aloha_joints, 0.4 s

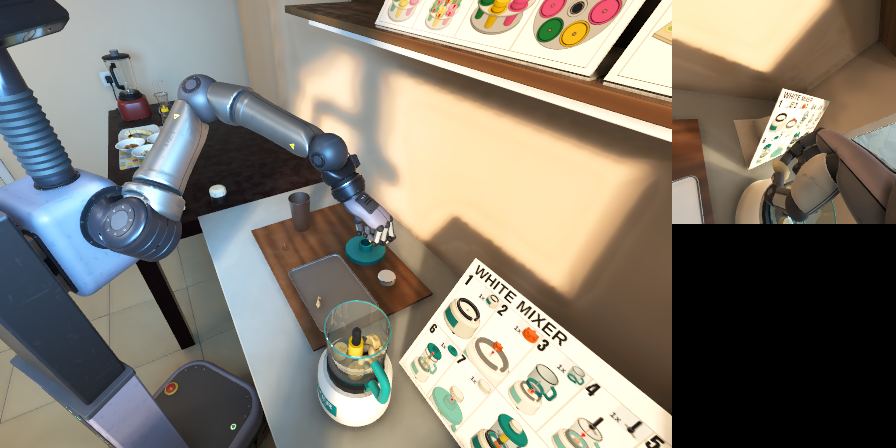R joints 125 -11 -82 114 58 -40 1, 292 -519 278, 1 0 -100, -14 -99 0, 4, tips 14 26 90, 15 49 91, 6 37 57, -8 35 50. Torso joints 756. Base. Camera -191 -677 726, 70 35 -62, 44 -90 -1
[2.187, -0.198, -1.440, 1.995, 1.006, -0.696, 0.022, 0.05, 0.014, 0.026, 0.090, 0.015, 0.049, 0.091, 0.006, 0.037, 0.057, -0.008, 0.035, 0.050, 0.756, 0.000, 0.000, 0.000]

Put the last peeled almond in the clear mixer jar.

[2.095, -0.089, -1.693, 1.850, 0.826, -0.954, 0.339, 0.02, 0.014, 0.028, 0.089, 0.015, 0.047, 0.090, 0.006, 0.037, 0.057, -0.008, 0.035, 0.050, 0.754, 0.000, 0.000, 0.000]
